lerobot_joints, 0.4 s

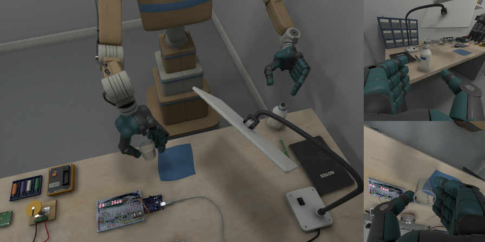R joints 45 19 79 24 -106 -101, 666 -248 129, 22 9 -97, -38 92 0, 50, tips 0 -40 180, 43 36 183, 14 36 183, -14 36 183, -43 36 183. L joints -18 44 98 142 -29 -13, 491 378 90, 86 -49 -13, -49 -87 1, 85, tips 0 57 181, 43 -54 184, 14 -54 184, -14 -54 184, -43 -54 184. Torso joints 467. Camera 1085 -176 875, -55 8 -83, 23 97 -5
{"right_j1.pos": 44.7, "right_j2.pos": 18.6, "right_j3.pos": 78.9, "right_j4.pos": 24.0, "right_j5.pos": -106.3, "right_j6.pos": -100.8, "right_grip.pos": 32, "right_thumb_x.pos": 0.0, "right_thumb_y.pos": -39.8, "right_thumb_z.pos": 180.1, "right_index_x.pos": 42.7, "right_index_y.pos": 35.6, "right_index_z.pos": 183.5, "right_middle_x.pos": 14.2, "right_middle_y.pos": 35.6, "right_middle_z.pos": 183.5, "right_ring_x.pos": -14.2, "right_ring_y.pos": 35.6, "right_ring_z.pos": 183.5, "right_little_x.pos": -42.7, "right_little_y.pos": 35.5, "right_little_z.pos": 183.5, "left_j1.pos": -18.2, "left_j2.pos": 44.3, "left_j3.pos": 98.2, "left_j4.pos": 141.9, "left_j5.pos": -29.3, "left_j6.pos": -13.4, "left_grip.pos": 54, "left_thumb_x.pos": 0.0, "left_thumb_y.pos": 57.0, "left_thumb_z.pos": 180.6, "left_index_x.pos": 42.7, "left_index_y.pos": -53.7, "left_index_z.pos": 183.6, "left_middle_x.pos": 14.2, "left_middle_y.pos": -53.7, "left_middle_z.pos": 183.6, "left_ring_x.pos": -14.2, "left_ring_y.pos": -53.7, "left_ring_z.pos": 183.6, "left_little_x.pos": -42.7, "left_little_y.pos": -53.7, "left_little_z.pos": 183.6, "t1.pos": 467.1}

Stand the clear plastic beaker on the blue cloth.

{"right_j1.pos": 49.5, "right_j2.pos": 11.6, "right_j3.pos": 70.0, "right_j4.pos": 19.6, "right_j5.pos": -102.3, "right_j6.pos": -108.7, "right_grip.pos": 22, "right_thumb_x.pos": 0.0, "right_thumb_y.pos": -35.6, "right_thumb_z.pos": 179.5, "right_index_x.pos": 42.7, "right_index_y.pos": 33.7, "right_index_z.pos": 183.2, "right_middle_x.pos": 14.2, "right_middle_y.pos": 33.7, "right_middle_z.pos": 183.2, "right_ring_x.pos": -14.2, "right_ring_y.pos": 33.7, "right_ring_z.pos": 183.2, "right_little_x.pos": -42.7, "right_little_y.pos": 33.7, "right_little_z.pos": 183.2, "left_j1.pos": -18.3, "left_j2.pos": 44.3, "left_j3.pos": 98.3, "left_j4.pos": 141.9, "left_j5.pos": -29.2, "left_j6.pos": -13.4, "left_grip.pos": 55, "left_thumb_x.pos": 0.0, "left_thumb_y.pos": 57.6, "left_thumb_z.pos": 180.6, "left_index_x.pos": 42.7, "left_index_y.pos": -54.2, "left_index_z.pos": 183.6, "left_middle_x.pos": 14.2, "left_middle_y.pos": -54.2, "left_middle_z.pos": 183.6, "left_ring_x.pos": -14.2, "left_ring_y.pos": -54.2, "left_ring_z.pos": 183.6, "left_little_x.pos": -42.7, "left_little_y.pos": -54.2, "left_little_z.pos": 183.6, "t1.pos": 467.0}
